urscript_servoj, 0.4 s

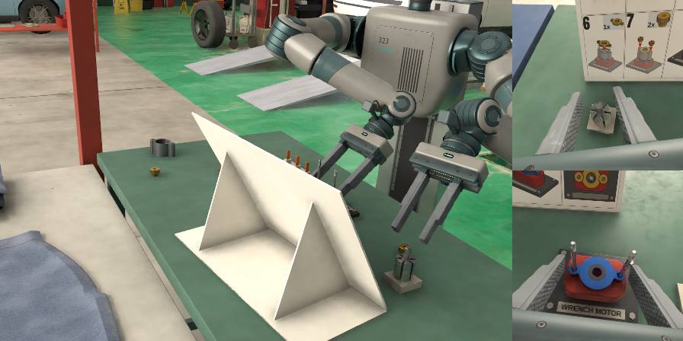R joints 96 -10 -111 100 -124 99 132, 603 113 57, 70 -24 -67, -33 -94 0, 91. L joints 43 48 -25 108 -138 80 28, 742 400 112, 72 -2 -69, -4 -100 0, 44. Torso joints 655. Camera 1553 751 564, -68 -62 -39, -69 73 5
servoj([1.6762, -0.1812, -1.9377, 1.7366, -2.1699, 1.7268, 2.3099]) # right
rq_move(73) # right
servoj([0.7462, 0.8437, -0.4389, 1.8793, -2.4088, 1.4003, 0.4953]) # left
rq_move(166) # left
set_torso([0.655])

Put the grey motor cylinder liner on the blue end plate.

servoj([1.7196, -0.1679, -1.8942, 1.7543, -2.1319, 1.7463, 2.2860]) # right
servoj([0.7460, 0.8440, -0.4387, 1.8805, -2.4089, 1.4008, 0.4959]) # left
